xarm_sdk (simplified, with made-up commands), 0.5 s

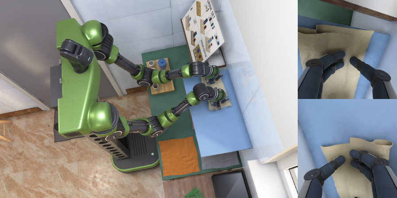R 677 -87 370, 25 -1 -97, -97 5 -25, 9, tips 0 -13 145, 12 13 147, -12 13 147. L 685 66 371, 24 2 -97, 97 8 24, 9, tips 0 13 146, 12 -13 147, -12 -13 147. Base. Camera 350 -612 1825, -6 40 -91, 98 -16 -13
right.set_servo_cartesian([677.0, -86.6, 370.3, -165.8, 0.2, -93.0])
right.set_gripper_position(59)
right.move_thumb(0.0, -13.0, 145.4)
right.move_index(11.5, 12.9, 146.8)
right.move_middle(-11.5, 12.6, 147.0)
left.set_servo_cartesian([684.8, 66.1, 370.6, 166.0, 0.3, 94.8])
left.set_gripper_position(63)
left.move_thumb(0.0, 13.3, 145.7)
left.move_index(11.5, -12.8, 147.3)
left.move_middle(-11.5, -13.5, 147.1)
base.move(0.0, 0.0, 0.0)

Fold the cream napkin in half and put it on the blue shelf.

right.set_servo_cartesian([689.9, -84.5, 370.7, -165.8, 0.2, -93.0])
right.set_gripper_position(68)
right.move_thumb(0.0, -13.3, 145.5)
right.move_index(11.5, 13.1, 147.6)
right.move_middle(-11.5, 13.3, 146.9)
left.set_servo_cartesian([694.0, 68.8, 369.8, 166.0, 0.3, 94.8])
left.set_gripper_position(67)
left.move_thumb(0.0, 13.0, 146.0)
left.move_index(11.5, -14.8, 147.3)
left.move_middle(-11.5, -13.1, 147.2)
base.move(0.1, 0.0, 0.0)
